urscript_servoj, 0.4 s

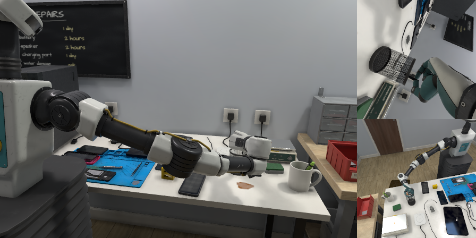R joints 8 68 41 -24 63 2, 478 -692 121, 88 -32 -34, 34 94 0, 0, tips 17 35 107, 19 53 108, 7 45 62, -10 43 56, -22 42 50. Torso joints 227. Camera -560 -607 543, 94 18 -29, 19 -98 1
servoj([0.1472, 1.1930, 0.7171, -0.4259, 1.0954, 0.0292])
rq_move(255)
set_thumb([0.017, 0.035, 0.107])
set_index([0.019, 0.053, 0.108])
set_middle([0.007, 0.045, 0.062])
set_ring([-0.010, 0.043, 0.056])
set_little([-0.022, 0.042, 0.050])
set_torso([0.227])

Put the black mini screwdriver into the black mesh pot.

servoj([0.1529, 1.1640, 0.6960, -0.4374, 1.1047, 0.0020])
set_thumb([0.017, 0.039, 0.105])
set_index([0.020, 0.048, 0.104])
set_little([-0.021, 0.042, 0.051])
